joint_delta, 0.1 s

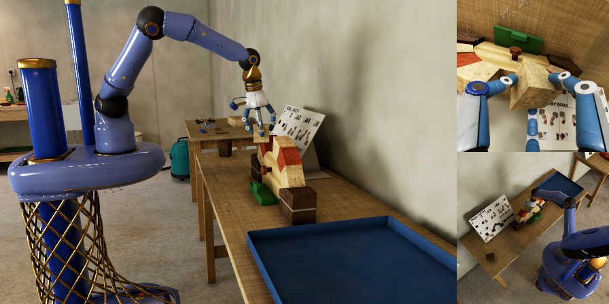R joints 50 39 51 93 -29 53 -67, 580 -101 235, 19 8 -98, 25 96 13, 57, tips 0 -36 145, 33 18 146, -32 18 146. Torso joints 584. Base. Camera 253 -1242 453, 17 96 -24, 98 -18 -3

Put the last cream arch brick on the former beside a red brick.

R459573501392474563405485t500520493i470485487m529487488
